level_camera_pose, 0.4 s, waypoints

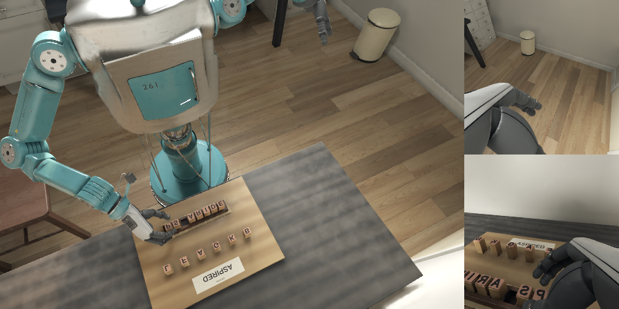R -193 803 235, 61 75 25, 36 2 -93, 31, tips 15 24 124, 24 71 126, 7 70 125. L 258 481 667, 42 75 -52, -34 -40 -85, 96, tips 15 12 123, 21 -106 124, 4 -106 125. Base. Camera 1675, 0 86 51, 100 0 0
R452701309561575525536502407031t500500500i500500500m500500500 L564620417542575448466460415096t500500500i500500500m500500500 B500500500

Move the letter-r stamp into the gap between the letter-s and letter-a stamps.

R466698315561575525537501407032t500499500
